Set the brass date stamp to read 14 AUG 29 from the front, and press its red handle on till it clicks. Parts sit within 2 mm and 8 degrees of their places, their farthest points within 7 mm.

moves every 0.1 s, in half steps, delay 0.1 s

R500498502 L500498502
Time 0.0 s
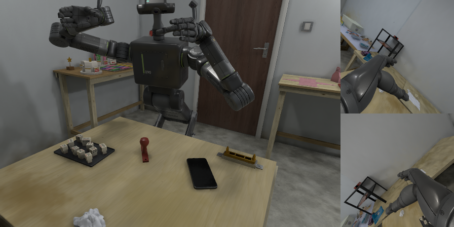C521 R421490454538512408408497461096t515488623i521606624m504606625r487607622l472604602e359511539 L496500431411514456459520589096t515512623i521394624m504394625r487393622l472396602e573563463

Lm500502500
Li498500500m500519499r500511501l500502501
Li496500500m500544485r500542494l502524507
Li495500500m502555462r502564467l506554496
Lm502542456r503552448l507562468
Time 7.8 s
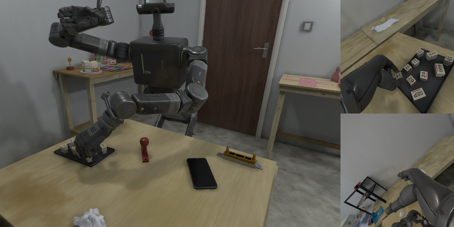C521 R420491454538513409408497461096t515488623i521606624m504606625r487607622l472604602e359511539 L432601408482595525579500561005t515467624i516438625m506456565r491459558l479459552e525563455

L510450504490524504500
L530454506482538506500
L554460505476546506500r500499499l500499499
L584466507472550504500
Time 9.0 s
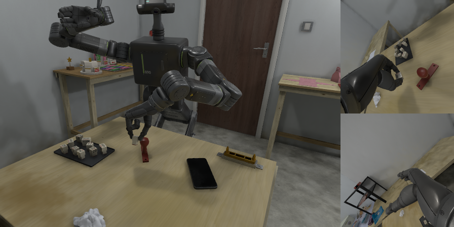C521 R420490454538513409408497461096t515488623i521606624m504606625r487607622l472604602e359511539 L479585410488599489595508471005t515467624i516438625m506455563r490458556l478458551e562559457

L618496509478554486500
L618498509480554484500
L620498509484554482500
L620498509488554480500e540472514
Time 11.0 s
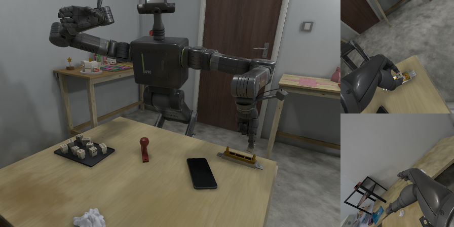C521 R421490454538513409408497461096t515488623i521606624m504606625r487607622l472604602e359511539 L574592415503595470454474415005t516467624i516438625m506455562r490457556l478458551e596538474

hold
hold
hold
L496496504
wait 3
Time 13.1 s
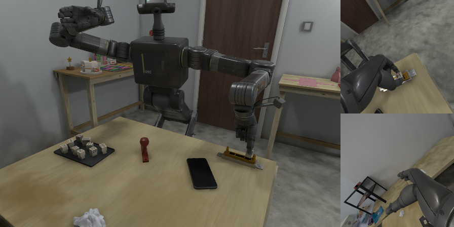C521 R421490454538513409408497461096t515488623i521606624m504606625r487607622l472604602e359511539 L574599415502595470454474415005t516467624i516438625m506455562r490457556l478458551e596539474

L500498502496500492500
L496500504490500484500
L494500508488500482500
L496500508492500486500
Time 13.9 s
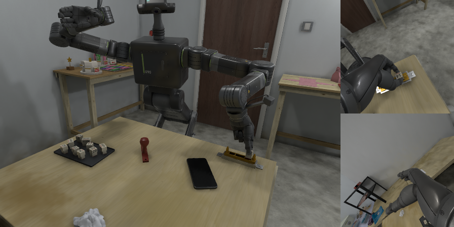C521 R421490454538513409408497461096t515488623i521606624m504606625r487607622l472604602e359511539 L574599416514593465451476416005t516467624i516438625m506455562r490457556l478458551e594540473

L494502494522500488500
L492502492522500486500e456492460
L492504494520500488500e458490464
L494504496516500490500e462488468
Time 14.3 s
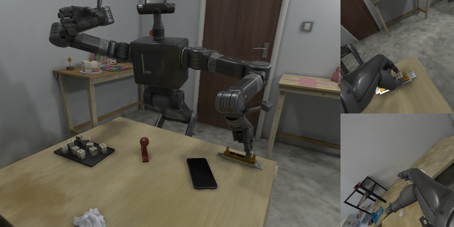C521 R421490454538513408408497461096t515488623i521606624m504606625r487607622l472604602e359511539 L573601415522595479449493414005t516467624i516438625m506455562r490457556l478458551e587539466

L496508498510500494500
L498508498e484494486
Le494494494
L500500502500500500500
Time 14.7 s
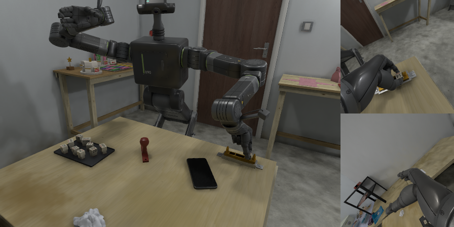C521 R421491454538513409408497461096t515488623i521606624m504606625r487607622l472604602e359511539 L572603414526595485449500414005t516467624i516438625m506455562r490457556l478458551e583537463

hold
hold
L498498502i501511497
L498496502t500494499i500505499
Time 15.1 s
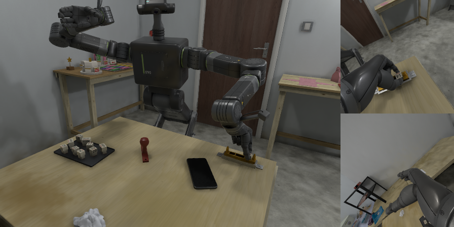C521 R421490454538513409408497461096t515488623i521606624m504606625r487607622l472604602e359511539 L572603414526595485449500414005t516467624i516439625m506455562r490457556l478458551e583538463

Lt500501500i501500500e498492500
Li500499500
L500492502t500502500i500499500e496486496
L500480502t500502500i500498500e498480498
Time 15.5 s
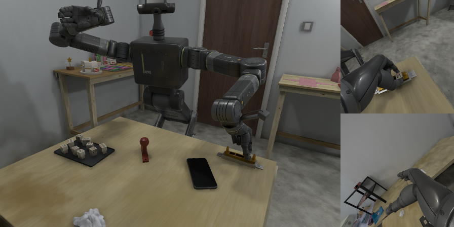C521 R421490454538513409408497461096t515488623i521606624m504606625r487607622l472604602e359511539 L572602414526595485449500414008t516469625i516437626m506455562r490457556l478458551e583536463

L498464502t500503500i500497500e498472496
L488454504498498502500t500505500i500495500m500500502r500502504l500501501e498466498
L476452506498494506500m500502507r500501504l501502505e496464498
L450450509496492508500i499498500m500501509r500503504l500502504e486462492
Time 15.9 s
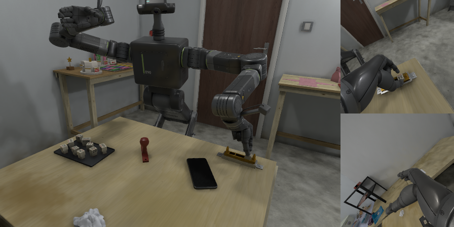C521 R421490454538513409408497461096t515488623i521606624m504606625r487607622l472604602e359511539 L571596414525596484450499413014t516473625i516433626m506455563r490458558l478459551e583529463

L424454513496490510500m500501508r500501505l501502506e478466488
L404460515494490512500t499500500m500500502r500501505e470466484
L394468517494490514500m500500502l501501504e466472482
L390474519494490514500m500500502r500500502e462478480
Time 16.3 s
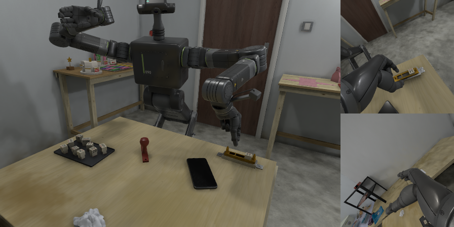C521 R421490454538513408408497461096t515488623i521606624m504606625r487607622l472604602e359511539 L555588416519597482456492410015t515475625i515431626m506457571r490460564l479461558e578523460

L388478519496490514500r500500501l500500501e460486480
L388482519496492514500m500499502r500500501e458492480
L388486517494492516500e456494480
L388488519494492516500e454496480
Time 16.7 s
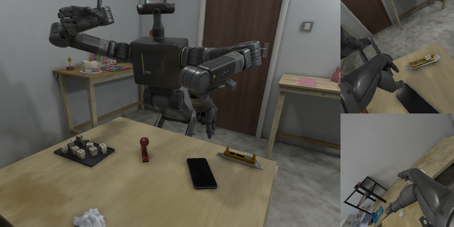C521 R421490454538513409408497461096t515488623i521606624m504606625r487607622l472604602e359511539 L532584420511597480463485408015t515475625i515431626m507457574r490460566l479461559e569520456

L388490519494490516500e450494481
L388492517496490514500
L388492517496490514500
L388496517496490516500
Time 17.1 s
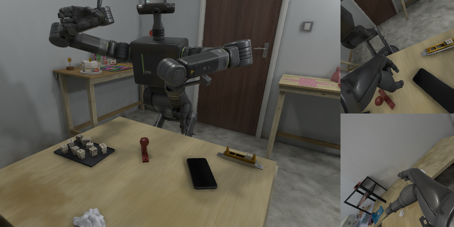C521 R420491454538513409408497461096t515488623i521606624m504606625r487607622l472604602e359511539 L509583423503597477471479407016t515475625i515431626m507456574r490460566l479461559e558520452

L388498519496490516500e438502485
L388498517498490514500e430500487
L388498517498490514500e428502489
L386500517500488514500e424510491
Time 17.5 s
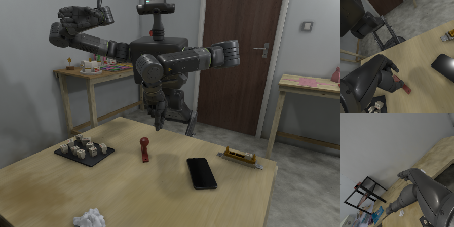C521 R420490454538513408408497461096t515488623i521606624m504606625r487607622l472604602e359511539 L486582426495597475480475405016t515475625i515431626m507456574r490460566l479461559e545520450

L388502517502488514500e424520493
L388504517502488512500
L388506517504486510500
L390506517504486510500
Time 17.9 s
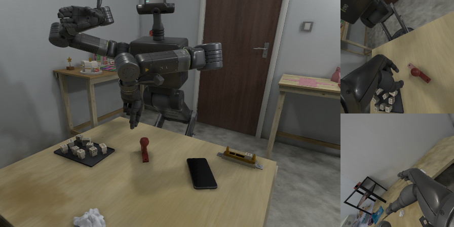C521 R420491454538513408408497461096t515488623i521606624m504606625r487607622l472604602e359511539 L463583429490597476490475404016t515475625i515431626m507456574r490460566l479461559e529524449

L388510517506486510500e406518515
L390512517506486508500
L390514517506486508500
L400518515506486510500
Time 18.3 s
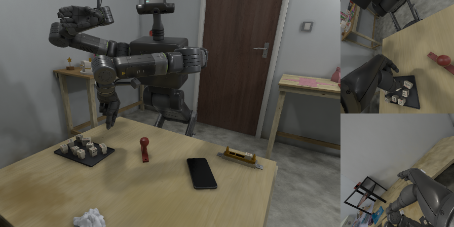C521 R420490454538513408408497461096t515488623i521606624m504606625r487607622l472604602e359511539 L440586433487597480502480402016t515475625i515431626m507456574r490460566l479461559e509529453

L412522513504486510500
L430524509504488510500
L446524509502490510500
L468522506502492508500
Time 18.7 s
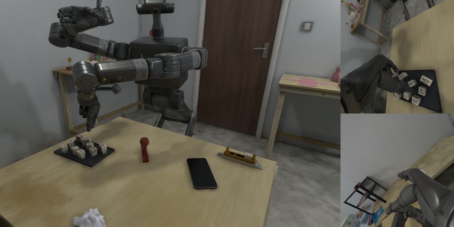C521 R420491455538513408408497461096t515488623i521606624m504606625r487607622l472604602e359511539 L423591435483597482512484402016t515475625i515431626m507456574r490460566l479461559e494535460

L486518504500494506500
L496510502
hold
L502498502
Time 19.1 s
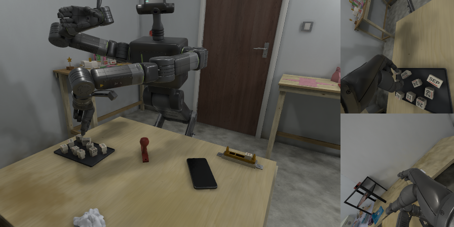C521 R420491454538513409408497461096t515488623i521606624m504606625r487607622l472604602e359511539 L419594435480596482516485402016t515475625i515431626m507456574r490460566l479461559e493537461

hold
hold
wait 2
L506498502
hold
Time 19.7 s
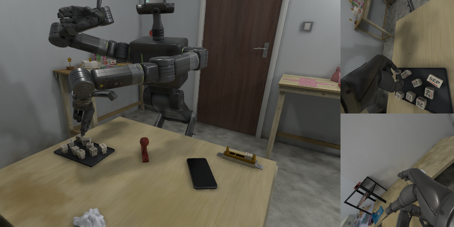C521 R420491454538513409408497461096t515488623i521606624m504606625r487607622l472604602e359511539 L419594436480596482515485402016t515475625i515431626m507456574r490460566l479461559e493537460

L506496500
hold
hold
hold
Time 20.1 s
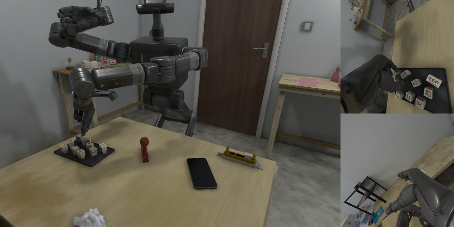C521 R420491454538513409408497461096t515488623i521606624m504606625r487607622l472604602e359511539 L420594435480596482515485402016t515475625i515431626m507456574r490460566l479461559e494537460

L504514508
L504528514e506510498
L504536512e502514500
L502530506
L502526502
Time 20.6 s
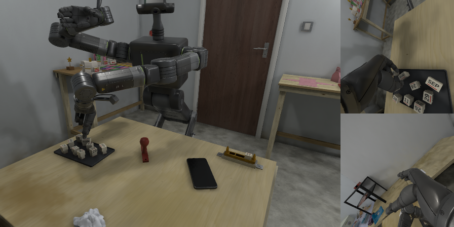C521 R420490454538513409408497461096t515488623i521606624m504606625r487607622l472604602e359511539 L420600437480596482515485402016t515475625i515431626m507456574r490460566l479461559e495539460

L502518500
hold
hold
L504498502
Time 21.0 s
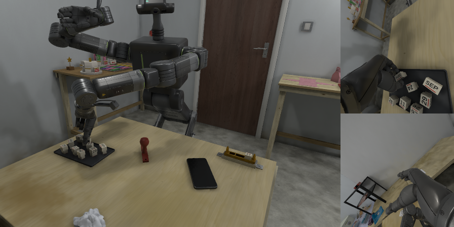C521 R420491454538513408408497461096t515488623i521606624m504606625r487607622l472604602e359511539 L420603437480596482515485402016t515475625i515431626m507456574r490460566l479461559e494541460

hold
hold
Lt500494500i500506500
hold
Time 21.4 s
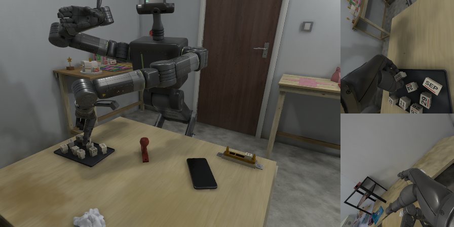C521 R420490454538513409408497461096t515488623i521606624m504606625r487607622l472604602e359511539 L420603437480596482515485402014t515474625i515432626m507456574r490460566l479461559e494541460

Lt500494500i500507500
Lt500494500i501507500
Lt500499499i500503499
Lt501494498i501506498m500500499r500500499
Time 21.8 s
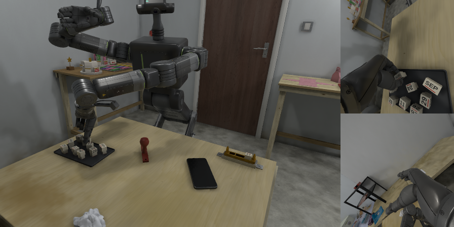C521 R420490455538512409408497461096t515488623i521606624m504606625r487607622l472604602e359511539 L420603437480596482515485402007t515469625i515438626m507456574r490460566l479461559e494541460

Lt501489496i502510496m500500497r500500497l501499498
Lt501486496i502512496
Lm500500497r500500497l501500497
Li502512496m500500497r500500497l500500497
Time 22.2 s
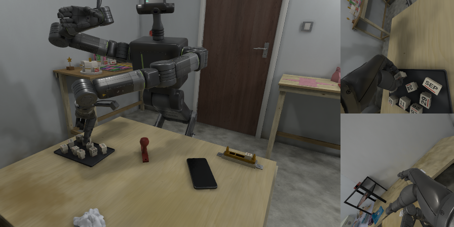C521 R420491454538513409408497461096t515488623i521606624m504606625r487607622l472604602e359511539 L420603437480596482515485402005t515468624i516439625m507456571r490460563l479461557e494541460

Lm500500497
Lm500500497r500500497l500500498
Lm500500497r500500497l500499498
L502494502
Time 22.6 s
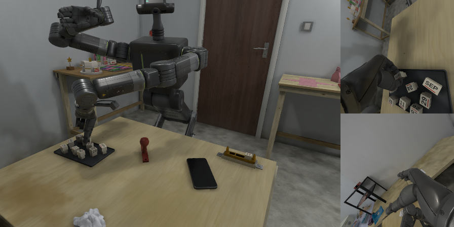C521 R420491454538513409408497461096t515488623i521606624m504606625r487607622l472604602e359511539 L420603437480596482515485402006t515468624i516439625m507456568r490460559l479460554e494541460

L502478502t502488496m500500497r500499498l500499498
L502462502500498500500
L506448502502490502500m500500497r499499498l500499498
L512444500502480502500
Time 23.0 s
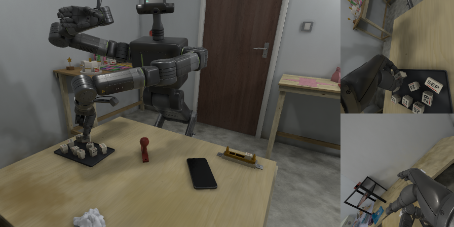C521 R420491455538512409408497461096t515488623i521606624m504606625r487607622l472604602e359511539 L420598437481596482518485403005t515468624i516439625m507456565r490459557l478459552e496538459

L530444498504466502500e570464465
L554448495506458504500m500499499r500498499e600462457
L582456491506452506500
L602460489506452506500
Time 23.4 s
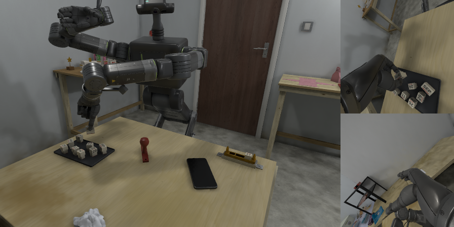C521 R420491454538512409408497461096t515488623i521606624m504606625r487607622l472604602e359511539 L429588436484596479544488411006t515468624i516439625m507455563r490458556l478459551e516530451

L610468491506452506500e652476482
L614474491504452508500e646476494
L614482491504452508500e644482508
L614484489504454508500e636486521
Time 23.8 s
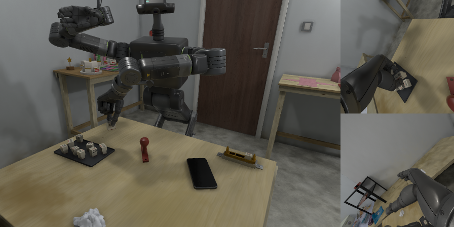C521 R420490455538512409408497461096t515488623i521606624m504606625r487607622l472604602e359511539 L452582433486596477571494430006t515468624i516439625m507455563r490457556l478459551e546526449

L614488489504454508500e632486533
L614488489502454508500
L614492489502454508500
L614492489502452506500
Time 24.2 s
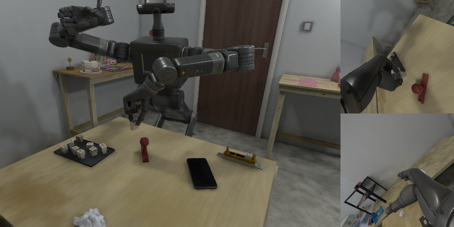C521 R420490454538513409408497461096t515488623i521606624m504606625r487607622l472604602e359511539 L475581430488596474590500457006t515468624i516439625m507455563r490457556l478459551e572524457

L614494487502452506500e605502565
L614496487502452506500e597504571
L612498487502452504500e591510575
L612500489502452504500e577516575
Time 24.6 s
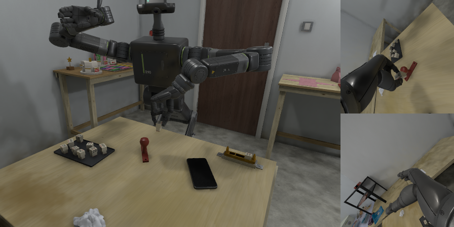C521 R421490454538513409408497461096t515488623i521606624m504606625r487607622l472604602e359511539 L498580427493596473599504489006t515468624i516439625m507455563r490457556l478459551e593525471

L612500489502452502500
L612500487500452502500
L612504489500452500500
L612506487498452500500
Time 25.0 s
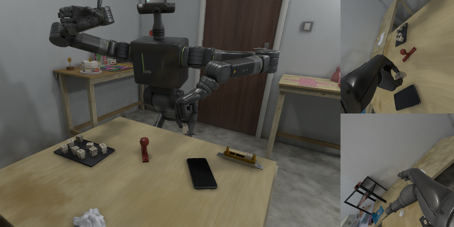C521 R421490454538513409408497461096t515488623i521606624m504606625r487607622l472604602e359511539 L521581425500596472597506523006t515468624i516439625m507455563r490457556l478459551e606530488

L608506489498454500500
L610510487498452500500
L610512489496452500500e527526572
L608514489494452500500e521526568
